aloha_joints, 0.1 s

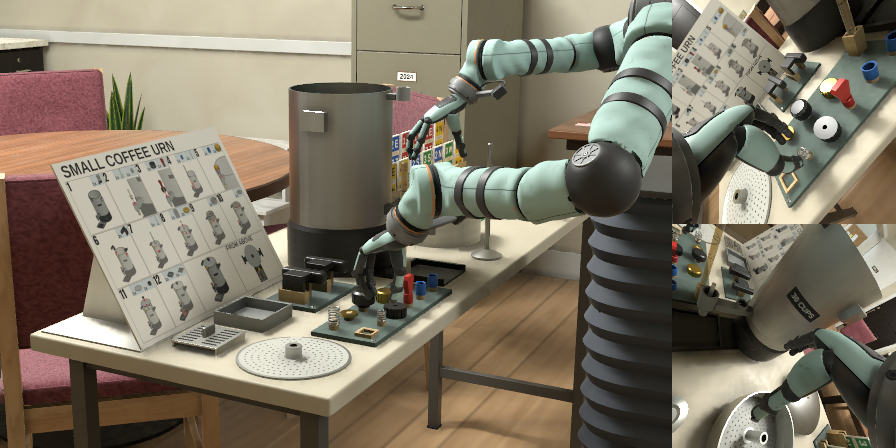R joints 58 49 -59 100 75 -64 40, 516 -106 195, 0 0 -100, 76 65 0, 81, tips 13 -10 103, 18 89 104, 3 90 105. L joints 1 55 -19 106 52 -54 36, 410 357 60, 0 -1 -100, -99 15 0, 27, tips 13 -19 105, 20 -60 105, 5 -59 105. Torso joints 308. Base. Camera -260 1742 548, 46 -85 -24, -88 -48 0
[0.017, 0.965, -0.332, 1.857, 0.904, -0.946, 0.633, 0.34, 0.013, -0.019, 0.105, 0.020, -0.060, 0.105, 0.005, -0.059, 0.105, 1.006, 0.855, -1.023, 1.749, 1.303, -1.122, 0.698, 1.00, 0.013, -0.010, 0.103, 0.018, 0.089, 0.104, 0.003, 0.090, 0.105, 0.308, 0.000, 0.000, 0.000]

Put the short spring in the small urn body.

[0.025, 0.933, -0.352, 1.820, 0.871, -0.930, 0.618, 0.34, 0.013, -0.019, 0.105, 0.020, -0.059, 0.105, 0.005, -0.060, 0.105, 1.006, 0.855, -1.023, 1.748, 1.303, -1.122, 0.697, 1.00, 0.013, -0.010, 0.103, 0.018, 0.089, 0.104, 0.003, 0.090, 0.105, 0.308, 0.000, 0.000, 0.000]
